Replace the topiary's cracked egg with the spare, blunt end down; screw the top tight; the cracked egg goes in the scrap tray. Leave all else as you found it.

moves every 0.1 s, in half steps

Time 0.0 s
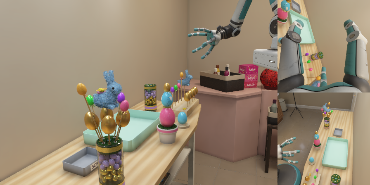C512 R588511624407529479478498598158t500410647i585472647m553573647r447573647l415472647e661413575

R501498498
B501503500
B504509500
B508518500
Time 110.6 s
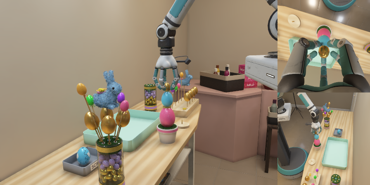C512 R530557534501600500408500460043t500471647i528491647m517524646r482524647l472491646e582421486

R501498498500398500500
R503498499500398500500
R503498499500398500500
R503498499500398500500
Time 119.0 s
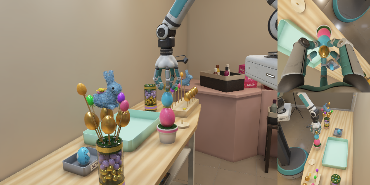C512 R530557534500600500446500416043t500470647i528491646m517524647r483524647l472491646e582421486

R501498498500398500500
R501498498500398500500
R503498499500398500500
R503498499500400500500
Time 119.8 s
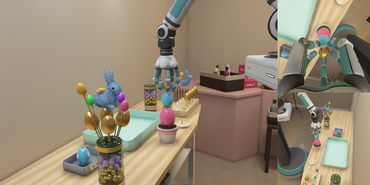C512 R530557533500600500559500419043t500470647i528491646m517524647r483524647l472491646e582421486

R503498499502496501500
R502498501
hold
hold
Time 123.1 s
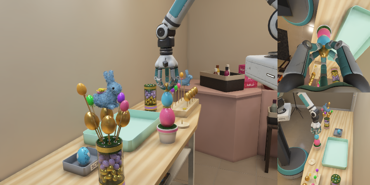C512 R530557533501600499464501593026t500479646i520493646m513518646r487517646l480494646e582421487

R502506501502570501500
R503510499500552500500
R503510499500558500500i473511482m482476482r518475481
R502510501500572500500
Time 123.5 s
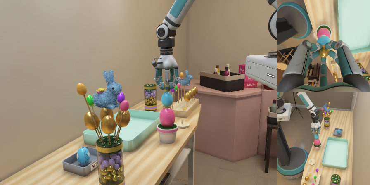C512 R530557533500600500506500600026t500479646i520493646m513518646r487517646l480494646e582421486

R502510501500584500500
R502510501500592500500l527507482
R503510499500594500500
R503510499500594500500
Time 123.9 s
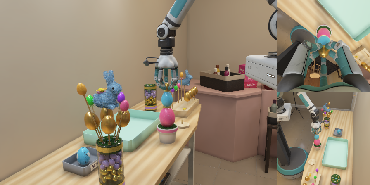C512 R530557533500600500571500570027t500479646i520493646m513518646r487517646l480494646e582421486

R503510499500596500500
R503508499500590500500
R503508499500576500500
R503510499498556499500
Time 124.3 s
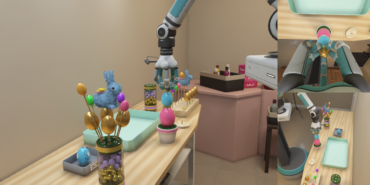C512 R530557533499600500598501519026t500479646i520493646m513518646r487517646l480494646e582421486

R503508499498530499500
hold
hold
Ri473512482l528505483
hold
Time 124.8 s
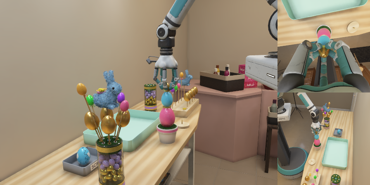C512 R530557533500600500600500500026t500479646i520493646m513518646r488517646l480494646e582421486

hold
R504504500500498500500t500514493i482508489m488483490r512483489l519504490
R504502500500494500500t500503499i495502498m497496498r503496498l505501498
R503502499t500499500i500499500m501500500r500501500l500501500
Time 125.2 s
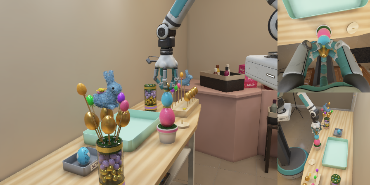C512 R530557534499600500600500503028t500478647i521493646m514518647r487518647l479494646e583421486

R503502499i501500500l499500500
Rt500500499m500500499r500500499
R503500499t500499499i500500499m500500499r500500499l500500499
R503486499t500497499i503499499m502503499r498503499l497499499
R503468499t500492500i508498500m504506500r495507500l492497500
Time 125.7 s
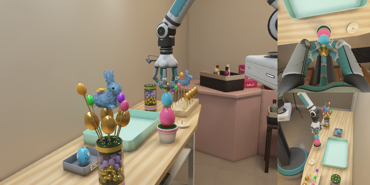C512 R530555534500600500600500503034t500475646i523492646m515520646r486520646l477493646e583421486

R505446498t500489500i511497500m506509500r494509500l489496500
R510432494503500504500t500488501i512497501m506509501r493509501l488495501
R520424483507500508500t500489500i511497500m506509500r493509500l488495500
R533424472511500513500t500489500i511497500m507509500r493509500l489496500
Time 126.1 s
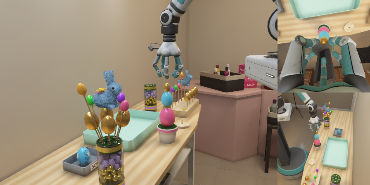C512 R532540531495600504600505503060t500461646i536488646m522531647r478531647l463488646e592414478

R545432460516500517500t500489500i511497500m507510500r493510500l489496500
R554444453518500521500t500489500i512496500m507510500r493510500l488496500
R551454454518500521500t500489500i512496500m507510500r493510500l488496500
R545462460518500518500t500489500i512496500m507510500r493510500l488496500
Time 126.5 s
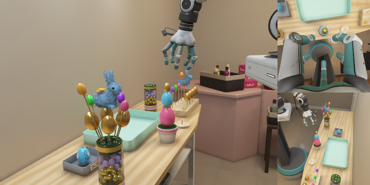C512 R543528522480596518598520505088t500448646i549484646m530542647r470542647l450484646e612405460

R534472470513500514500t500490500i510497500m506509500r494509500l490497500
R522482480507500508500l494498500
R511492492503500504500m502503500r498503500
hold
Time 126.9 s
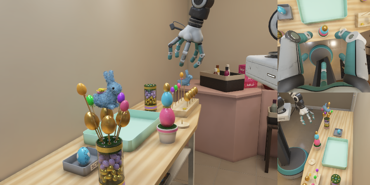C512 R547525518474594523597525506104t500440646i557482646m535549647r465549647l443481646e623405450

hold
hold
hold
hold
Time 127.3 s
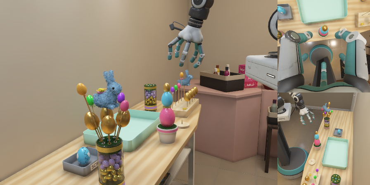C512 R547525518474594523597525506104t500440646i557482646m535549647r465549647l442481646e623405450

hold
hold
hold
hold
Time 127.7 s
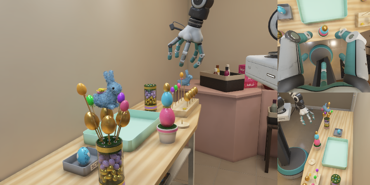C512 R547525518474594523597525506104t500440646i557482646m535549647r465549647l442481646e623405450

hold
hold
hold
hold
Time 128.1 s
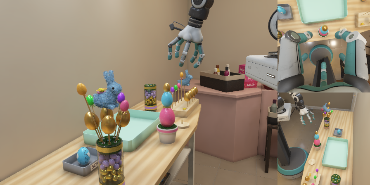C512 R547525518474594523597525506104t500440646i557482646m535549647r465549647l442481646e623405450

done
